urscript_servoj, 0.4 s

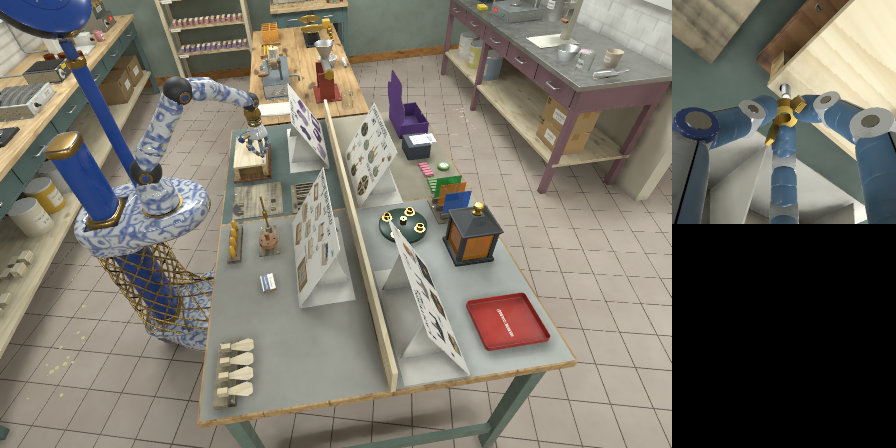R joints -11 33 27 97 -18 55 -58, 470 251 133, 0 0 -100, -24 97 0, 11, tips 0 -13 147, 13 8 146, -10 6 145. Torso joints 576. Base. Camera 652 -1268 1095, 6 72 -70, 99 -14 -6
servoj([-0.1943, 0.5679, 0.4789, 1.6951, -0.3096, 0.9524, -1.0192])
rq_move(236)
set_thumb([0.000, -0.013, 0.147])
set_index([0.013, 0.008, 0.146])
set_middle([-0.010, 0.006, 0.145])
set_torso([0.576])
set_base([0.000, 0.000, 0.0000])

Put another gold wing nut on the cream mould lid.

servoj([-0.2060, 0.6010, 0.4653, 1.7097, -0.3283, 0.9065, -1.0041])
rq_move(242)
set_thumb([0.001, 0.010, 0.133])
set_index([-0.009, -0.013, 0.127])
set_middle([0.006, -0.007, 0.134])
